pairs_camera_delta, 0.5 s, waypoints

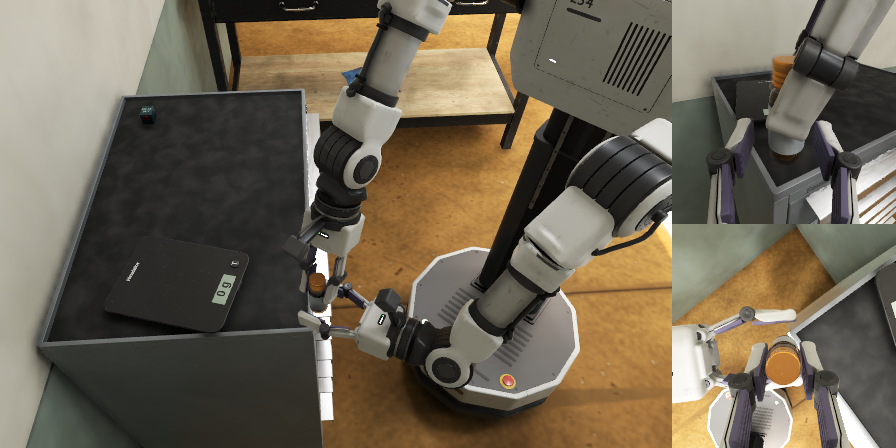R -25 94 752, -18 83 53, -86 -40 32, 28. L -30 122 780, -90 -31 32, 44 -70 56, 53. Camera 780, 0 -63 -78

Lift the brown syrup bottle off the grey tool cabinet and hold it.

R: position x=+0 y=+0 z=+0 grip=-8 | L: position x=+0 y=+0 z=+0 rotation rx=+0.0 ry=-0.2 rz=+0.2 grip=-39
